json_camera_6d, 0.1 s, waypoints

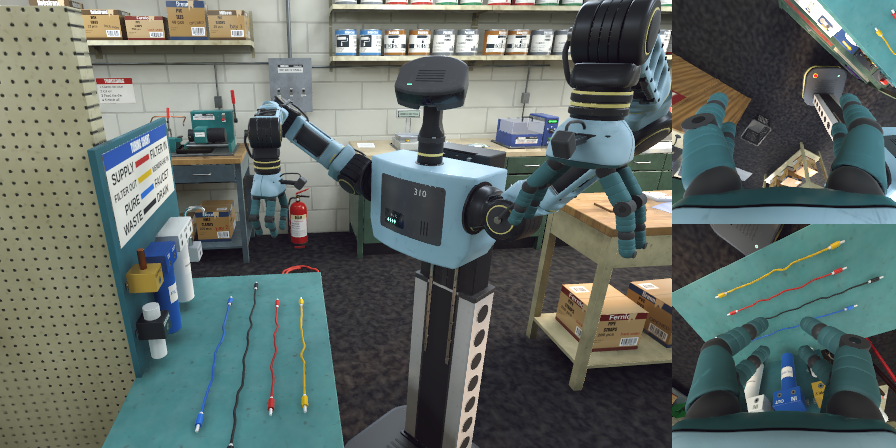R -154 7 1011, 0 94 35, -25 34 -91, 32, tips 19 -24 131, 19 25 132, -19 25 132, -19 -25 132. L 296 3 533, 0 93 36, -65 -27 71, 112, tips 19 66 131, 19 -66 131, -19 -66 131, -19 66 131. Base. Camera 724, 0 -93 -36
{"right": {"position": [-0.154, 0.007, 1.011], "rotation": [0.968, 0.085, -0.237, -0.252, 0.341, -0.906], "gripper": 0.032, "thumb": [0.019, -0.024, 0.131], "index": [0.019, 0.025, 0.132], "middle": [-0.019, 0.025, 0.132], "ring": [-0.019, -0.025, 0.132]}, "left": {"position": [0.296, 0.003, 0.533], "rotation": [-0.759, 0.238, -0.605, -0.651, -0.273, 0.709], "gripper": 0.112, "thumb": [0.019, 0.066, 0.131], "index": [0.019, -0.066, 0.131], "middle": [-0.019, -0.066, 0.131], "ring": [-0.019, 0.066, 0.131]}, "base": [0.000, 0.000, 0.000]}

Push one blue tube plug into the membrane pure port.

{"right": {"position": [-0.192, 0.041, 1.072], "rotation": [0.843, 0.191, -0.503, -0.538, 0.305, -0.785], "gripper": 0.024, "thumb": [0.019, -0.018, 0.130], "index": [0.019, 0.018, 0.130], "middle": [-0.019, 0.018, 0.130], "ring": [-0.019, -0.018, 0.130]}, "left": {"position": [0.297, 0.003, 0.533], "rotation": [-0.760, 0.237, -0.606, -0.650, -0.270, 0.710], "gripper": 0.112, "thumb": [0.019, 0.066, 0.131], "index": [0.019, -0.066, 0.131], "middle": [-0.019, -0.066, 0.131], "ring": [-0.019, 0.066, 0.131]}, "base": [0.000, 0.000, 0.001]}
